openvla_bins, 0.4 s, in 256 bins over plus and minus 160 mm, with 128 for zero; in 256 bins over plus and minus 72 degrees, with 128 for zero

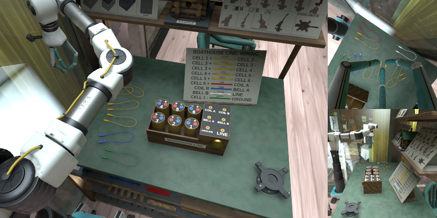R -431 -179 970, -7 60 80, 23 -77 59, 17, tips 0 -15 199, 12 7 198, -13 7 198. Base. Camera 992, -3 -62 -78

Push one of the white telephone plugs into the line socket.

113 58 154 133 118 135 32 128 128 128 128 128 128 128 128 128 128 128 128
